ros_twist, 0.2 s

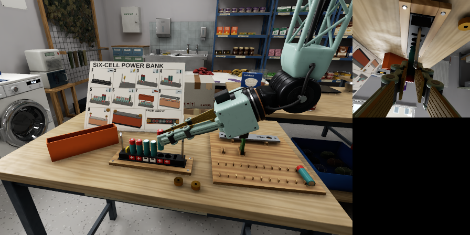R 666 -579 98, 89 1 -46, -1 100 -1, 16. Base. Camera 552 -119 363, 17 -90 -40, -98 -19 1

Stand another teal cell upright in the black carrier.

twist: {linear: {x: 0.008, y: 0.000, z: -0.046}, angular: {x: 0.02, y: -0.01, z: -0.03}}
gripper: {position: 0.000}
cmd_vel: {linear: {x: 0.000, y: 0.000}, angular: {z: 0.00}}
